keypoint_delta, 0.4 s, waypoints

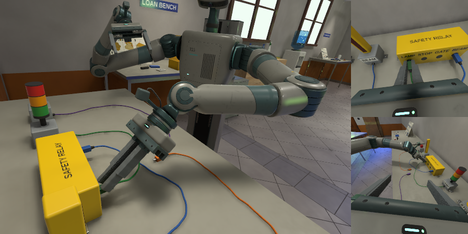R -164 103 807, 36 51 -78, -93 13 -34, 128. L -124 324 315, -60 66 -45, -60 0 80, 14. Camera 379, 4 43 90, 100 -9 0

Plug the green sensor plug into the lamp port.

R498501500 L493501495506499488489499510
